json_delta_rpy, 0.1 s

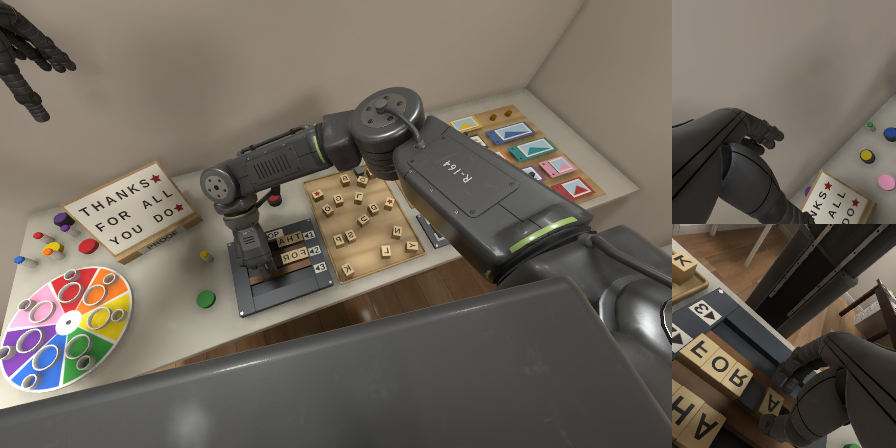R 345 90 44, 0 0 -100, -99 -11 0, 27, tips 12 19 104, 20 58 105, 6 59 105, -9 36 47, -18 35 42. L 482 260 393, 0 0 -100, -100 0 0, 81, tips 13 10 103, 18 -89 104, 3 -90 105, -11 -90 102, -24 -88 86. Base. Head -13 61. Camera 118 -12 588, 47 -11 -88, -22 -98 0

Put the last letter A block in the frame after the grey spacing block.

{"right": {"position": {"x": -0.5, "y": -5.2, "z": 9.7}, "rotation": {"roll": 0.0, "pitch": 0.0, "yaw": -0.5}, "grip": 0.39, "ring": {"ring_x": 0.1, "ring_y": -0.7, "ring_z": 2.3}, "little": {"little_x": -0.6, "little_y": 0.4, "little_z": 1.5}}}
